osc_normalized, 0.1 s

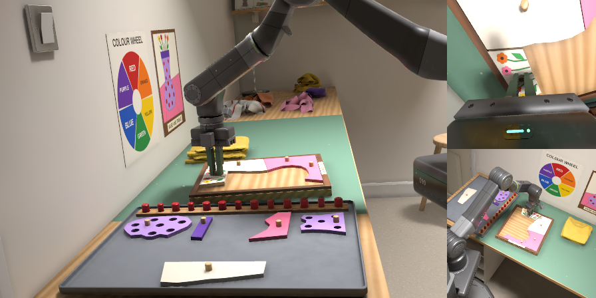R 599 -378 47, 1 0 -100, -84 54 -1, 11. Base. Camera 733 960 420, -11 -97 -23, -98 14 -10

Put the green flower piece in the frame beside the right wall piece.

[0.004, -0.015, -0.006, 0.000, 0.000, 0.000, 0.89, 0.000, 0.000, 0.000]
